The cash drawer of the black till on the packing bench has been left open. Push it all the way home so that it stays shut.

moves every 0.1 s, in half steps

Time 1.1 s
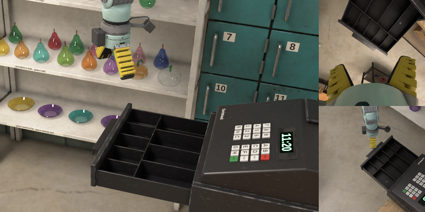C529 R482616509501600499552499414087e457561542

R500500500500500500460
R495502503502506492460
R490508506502516480460
R481516512504524470500
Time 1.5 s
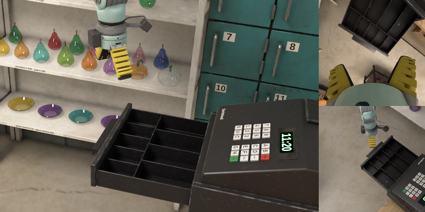C529 R481617509506600500547497412087e453562542

R478520516505526466500
R474522517505526466500
R473522519505526466500
R473522519505526466460
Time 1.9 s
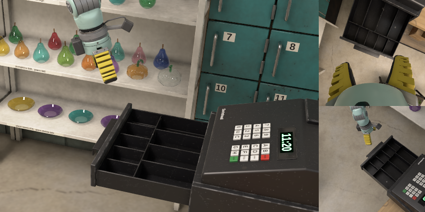C529 R476621513532595500526491404074e441567548

R473522519505526468460
R473522519505526468460
R473522519503524468460
R473522519503524466460
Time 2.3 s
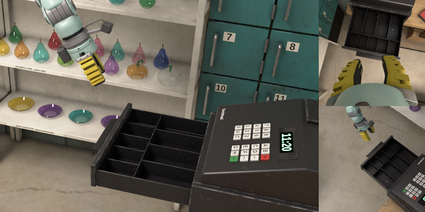C529 R470626517552585496507491401041e431572556

R471522518505526468460
R471522518505526468463
R473522519505526468500
R476520517505526468500
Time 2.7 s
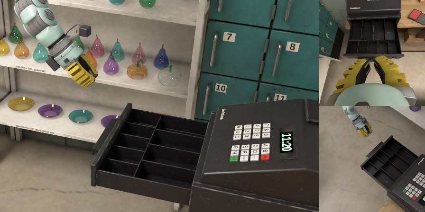C529 R464631520569571487487495401006e426579565

R481516514505526468500
R490508508503518476500
R495504503503510488500
hold
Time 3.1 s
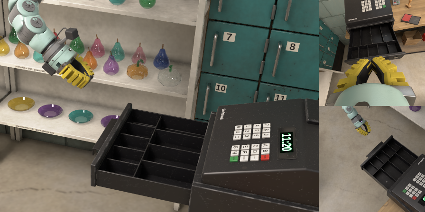C529 R462632522577561481475500403000e425582569

R500500500500500500500
hold
hold
R500504500
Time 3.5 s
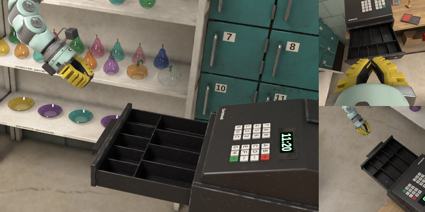C529 R462632522577561481476500403000e425582569

R500512500e500512500
R502524500e500526500
R500536500e500538502
R500546500e500544498
